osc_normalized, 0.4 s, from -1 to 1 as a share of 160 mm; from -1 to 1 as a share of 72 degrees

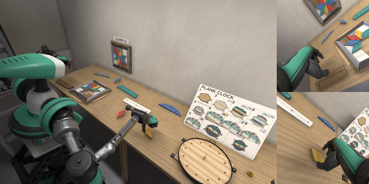R 425 -492 62, -1 0 -100, 100 -5 -1, 32, tips 15 15 125, 15 79 125, 6 44 74, -10 40 66, -22 39 59. L 403 415 186, 1 0 -100, -100 0 -1, 28, tips 15 -17 124, 15 -77 126, 6 -43 74, -10 -40 66, -22 -39 59. Base. Camera -97 -832 764, 64 52 -57, 64 -77 2

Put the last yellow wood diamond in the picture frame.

[0.003, 0.004, -0.033, 0.000, 0.000, 0.000, 0.33, 0.000, 0.000, 0.000, 0.000, 0.000, 0.000, 0.000, 0.000, 0.000, 0.000, 0.000, 0.000, 0.000, 0.000, 0.000, 0.000, 0.000, 0.000, 0.000, 0.000, 0.000, 0.40, 0.000, 0.000, 0.000, 0.000, 0.000, 0.000, 0.000, 0.000, 0.000, 0.000, 0.000, 0.000, 0.000, 0.000, 0.000, 0.000, 0.000, 0.000]
